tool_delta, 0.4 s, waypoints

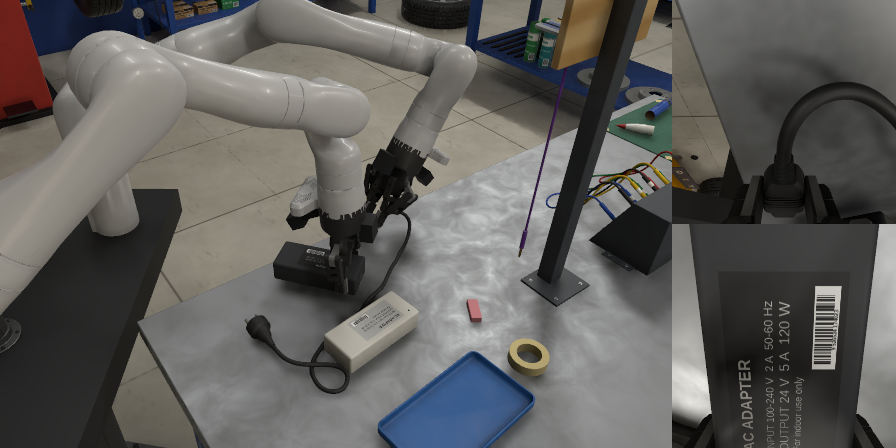R 17 688 752, 7 100 -1, 31 -1 95, 64. L 72 680 909, -45 84 -31, 56 -1 -83, 27. Camera 730, 0 61 79, 100 0 0

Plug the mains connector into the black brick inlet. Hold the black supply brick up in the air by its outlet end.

R448436395480498550487 L383528394471517476486
